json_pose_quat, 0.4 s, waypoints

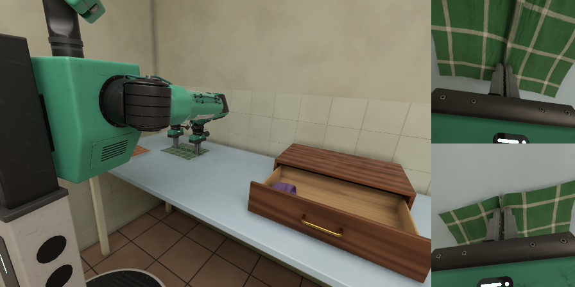R 733 -28 13, 0 1 -100, -97 26 0, 5. L 766 157 13, 0 0 -100, -99 11 0, 2. Base. Camera -326 -606 462, 87 38 -31, 41 -91 4
{"right": {"position": [0.733, -0.028, 0.013], "rotation": [0.003, -0.610, 0.792, 0.001], "gripper": 0.005}, "left": {"position": [0.766, 0.157, 0.013], "rotation": [0.001, 0.666, -0.746, 0.002], "gripper": 0.002}, "base": [0.000, 0.000, 0.000]}

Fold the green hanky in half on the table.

{"right": {"position": [0.736, -0.029, 0.028], "rotation": [0.001, -0.610, 0.792, 0.002], "gripper": 0.000}, "left": {"position": [0.767, 0.158, 0.028], "gripper": 0.000}}
